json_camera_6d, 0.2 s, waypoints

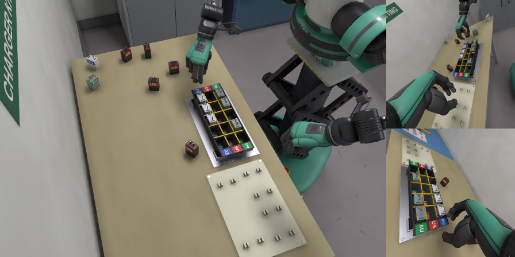R 31 -194 1191, -2 62 79, -41 71 -57, 36, tips 15 21 125, 24 73 125, 7 72 126, -10 40 66, -22 39 60. L 283 54 889, -4 58 82, 88 40 -24, 13, tips 15 -33 124, 24 -61 126, 6 -61 125, -10 -41 66, -22 -39 60. Base. Camera 1751, 0 -59 -80
{"right": {"position": [0.031, -0.194, 1.191], "rotation": [0.913, 0.331, -0.239, -0.408, 0.714, -0.569], "gripper": 0.036, "thumb": [0.015, 0.021, 0.125], "index": [0.024, 0.073, 0.125], "middle": [0.007, 0.072, 0.126], "ring": [-0.010, 0.040, 0.066], "little": [-0.022, 0.039, 0.060]}, "left": {"position": [0.283, 0.054, 0.889], "rotation": [0.468, -0.710, 0.527, 0.883, 0.405, -0.238], "gripper": 0.013, "thumb": [0.015, -0.033, 0.124], "index": [0.024, -0.061, 0.126], "middle": [0.006, -0.061, 0.125], "ring": [-0.010, -0.041, 0.066], "little": [-0.022, -0.039, 0.060]}, "base": [0.000, 0.000, 0.000]}

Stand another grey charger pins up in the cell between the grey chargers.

{"right": {"position": [0.024, -0.220, 1.210], "rotation": [0.967, 0.209, -0.148, -0.256, 0.757, -0.601], "gripper": 0.036, "thumb": [0.015, 0.022, 0.125], "index": [0.024, 0.072, 0.125], "middle": [0.007, 0.072, 0.126], "ring": [-0.010, 0.040, 0.066], "little": [-0.021, 0.039, 0.060]}, "left": {"position": [0.283, 0.054, 0.888], "rotation": [0.468, -0.709, 0.527, 0.883, 0.405, -0.239], "gripper": 0.014, "thumb": [0.015, -0.033, 0.124], "index": [0.024, -0.061, 0.126], "middle": [0.006, -0.061, 0.125], "ring": [-0.010, -0.041, 0.065], "little": [-0.021, -0.039, 0.060]}, "base": [0.000, 0.000, 0.000]}
